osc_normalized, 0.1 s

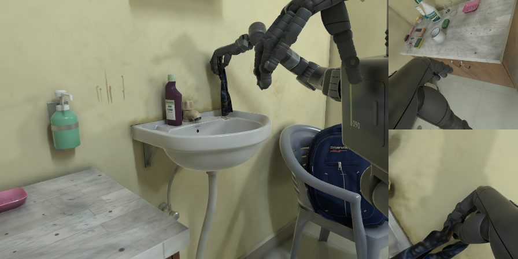R 430 -548 1148, 28 -34 -90, 90 -24 37, 0, tips 6 54 119, 21 45 123, 3 62 129, -13 48 121, -27 49 109. L 318 288 1163, 0 0 -100, -100 0 0, 96, tips 15 12 123, 21 -106 124, 4 -106 125, -13 -107 122, -28 -104 102. Camera 440 676 1185, 8 -97 -23, -100 -7 -4

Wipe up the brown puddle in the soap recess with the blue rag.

[-0.009, -0.008, -0.109, 0.000, 0.000, 0.000, 1.00, 0.000, 0.000, 0.000, 0.000, 0.000, 0.000, 0.000, 0.000, 0.000, 0.000, 0.000, 0.000, 0.000, 0.000, 0.000, -0.001, -0.002, 0.001, 0.000, 0.000, 0.000, -1.00, 0.000, 0.000, 0.000, 0.000, 0.000, 0.000, 0.000, 0.000, 0.000, 0.000, 0.000, 0.000, 0.000, 0.000, 0.000]
